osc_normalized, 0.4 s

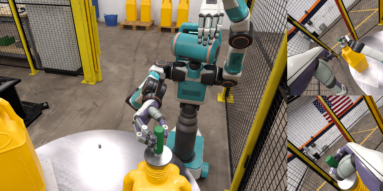R 838 -60 839, 70 69 -17, 71 -71 2, 21, tips 15 30 122, 22 66 123, 4 66 123, -13 66 119, -28 64 108. L 495 19 1014, 0 0 -100, -100 0 0, 93, tips 15 10 122, 21 -103 119, 4 -105 123, -13 -106 119, -28 -101 98. Camera 1258 18 1249, -81 -23 -55, -27 96 -1

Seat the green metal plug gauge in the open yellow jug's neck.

[-0.006, 0.001, -0.082, 0.000, 0.000, 0.000, 0.86, 0.000, 0.000, 0.000, 0.000, 0.000, 0.000, 0.000, 0.000, 0.000, 0.000, 0.000, 0.000, 0.000, 0.000, 0.000, 0.000, 0.000, 0.000, 0.000, 0.000, 0.000, -1.00, 0.000, 0.000, 0.000, 0.000, 0.000, 0.000, 0.000, 0.000, 0.000, 0.000, 0.000, 0.000, 0.000, 0.000, 0.000]
